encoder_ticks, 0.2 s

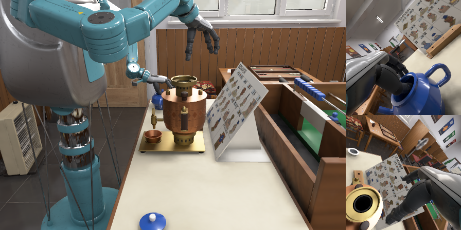R joints 77 39 -61 106 65 -71 22, 530 -101 361, 6 6 -100, 77 64 9, 96, tips 15 -12 123, 24 103 125, 6 106 126. L joints 55 64 -120 113 -46 -65 129, 390 310 71, 45 0 -89, -89 2 -45, 26, tips 15 -26 124, 23 -67 126, 6 -68 125. Torso joints 344. Base. Camera 471 -1015 529, -4 92 -40, 100 4 -1
2926,2487,1350,3252,2784,1244,2301,96,15,-12,123,24,103,125,6,106,126,2675,2777,686,3330,1525,1313,3518,26,15,-26,124,23,-67,126,6,-68,125,344,0,0,2048

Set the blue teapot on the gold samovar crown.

2925,2487,1350,3251,2784,1244,2300,96,15,-13,123,24,105,124,6,106,126,2672,2771,688,3321,1525,1314,3522,26,15,-26,125,24,-67,126,6,-67,125,344,0,0,2048
